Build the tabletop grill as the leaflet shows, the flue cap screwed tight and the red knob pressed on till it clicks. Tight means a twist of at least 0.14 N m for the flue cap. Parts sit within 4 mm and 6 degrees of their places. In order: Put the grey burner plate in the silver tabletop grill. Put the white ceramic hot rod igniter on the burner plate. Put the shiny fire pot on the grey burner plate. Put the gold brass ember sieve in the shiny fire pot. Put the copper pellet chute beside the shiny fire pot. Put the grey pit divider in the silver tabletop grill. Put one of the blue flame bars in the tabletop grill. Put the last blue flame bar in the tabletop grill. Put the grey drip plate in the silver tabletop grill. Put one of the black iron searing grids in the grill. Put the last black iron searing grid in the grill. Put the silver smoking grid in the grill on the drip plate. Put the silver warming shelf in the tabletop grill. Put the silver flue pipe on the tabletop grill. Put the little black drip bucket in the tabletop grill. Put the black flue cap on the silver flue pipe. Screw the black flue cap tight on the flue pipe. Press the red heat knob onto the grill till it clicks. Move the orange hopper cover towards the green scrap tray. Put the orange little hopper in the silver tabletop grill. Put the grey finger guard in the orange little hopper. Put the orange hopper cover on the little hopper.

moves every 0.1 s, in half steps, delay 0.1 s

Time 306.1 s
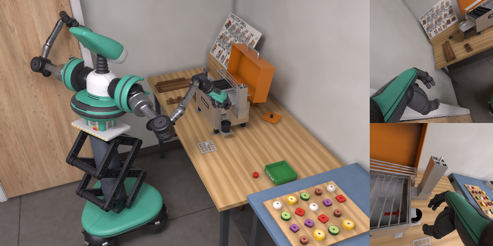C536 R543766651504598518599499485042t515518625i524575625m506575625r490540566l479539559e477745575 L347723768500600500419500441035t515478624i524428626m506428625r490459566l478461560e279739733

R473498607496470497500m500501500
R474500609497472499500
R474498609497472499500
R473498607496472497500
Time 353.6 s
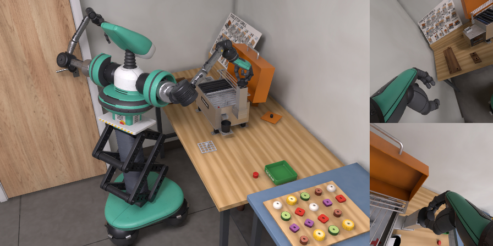C536 R573730653499600500599501486019t514530625i524563625m506565626r490540558l479540553e500703590 L383723780500600500419500441035t515478624i524428626m506428625r490459566l478461560e315739746

R501496502500610500500r500501499l500501499
R500496504500606500500
R499498503500570500500
R498498501500528500500r499501499l500501499
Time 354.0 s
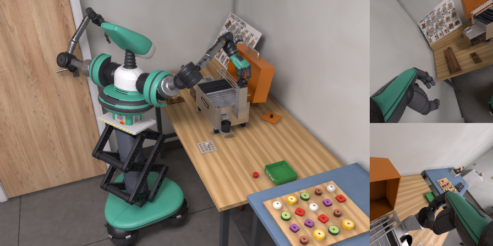C536 R573730653499600500568501426019t514530625i524563625m506565626r490541557l478541552e506693602 L383723780500600500419500441035t515478624i524428626m506428625r490459566l478461560e315739746

R499498498t503521493i499491497m500489495
Rt503517495i499493498m500491496r499501499
Rr500501499
hold
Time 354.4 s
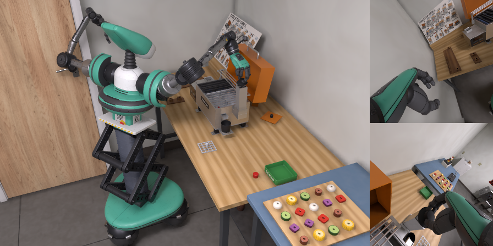C536 R573730653499600500558500418019t515530625i524563625m506565625r490542556l478542551e507691605 L383722780500600500419500441035t515478624i524428626m506428625r490459566l478461560e315739746

R500496500r500501500
R498496501
hold
hold
hold
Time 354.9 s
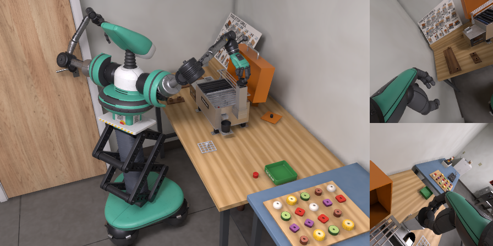C536 R573730653499600500558501419020t515529625i524563625m506565626r490543556l478542551e507691605 L383723780500600500419500441035t515478624i524428626m506428625r490459566l478461560e315739746

Rt501510498i499496499m500495499
Rt500501500i500499500m500499500
Rt500499500i500501500m500501500
Rt500499500i500502500m500502500
Rt500499500i500502500
R500498500t500498500i500503500m500503500
Rt500494499i500506499m500506499r500499502l500499501
Ri500505499r500500504l501497503
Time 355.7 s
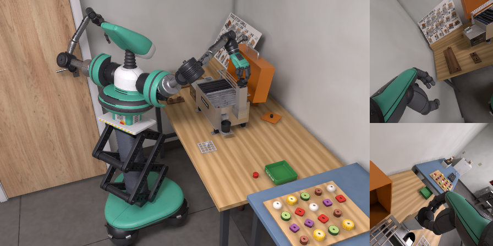C536 R573730653499600500558501419026t514526625i524567626m506568626r490543556l478542551e507691605 L383723780500600500419500441035t515478624i524428626m506428625r490459566l478461560e315739746

Ri500504500m500502500r500499504l501498506
Rt501499500i500501500r500498506l500499504
R499500498500482500500r500499504l500500502
R501500497500440500500r500500503l500500502
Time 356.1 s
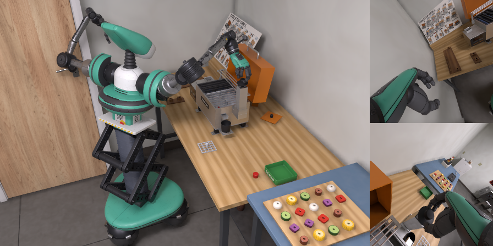C536 R573730653499600500559501419035t515522624i524572625m506572626r490541562l478540556e507692604 L383723780500600500419500441035t515478624i524428626m506428625r490459566l478461560e315739746

R500500496500406500500r500500502e468556426
R500500496502392499500r500500502
R498500496500390500500l500500502e470574430
R499500498500390500500r500499501
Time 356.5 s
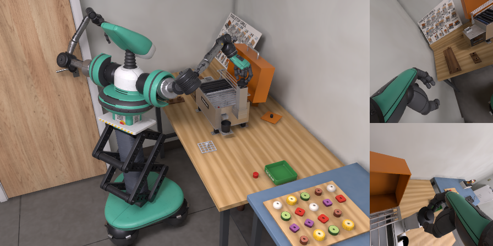C536 R573730653499600500593501463034t515522624i524571625m506571626r490541564l478540557e503701593 L383723780500600500419500441035t515478624i524428626m506428625r490459566l478461560e315740746

R499502498500390500500r500499501
R502502499500390500500l501500501
R502500499500390500500
R501500497502390499500
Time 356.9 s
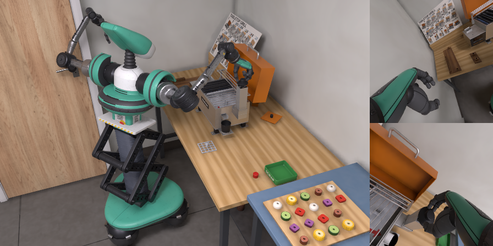C536 R573730653499600500591501540034t515522624i524571625m506571626r490540566l478540559e501717584 L383723780500600500419500441035t515478624i524428626m506428625r490459566l478461560e315739746

R501500497501390497500
R502500499501390497500
R500500500500410500500l500499500
R500500500500452500500
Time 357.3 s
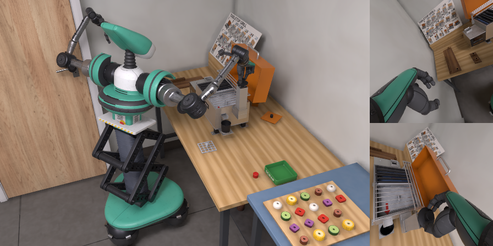C536 R573730653500600500536500593034t515522624i524571625m506571626r490540566l479540560e511726587 L383722780500600500419500441035t515478624i524428626m506428625r490459566l478461560e315739746

hold
hold
R497500499498500501500
R500500500
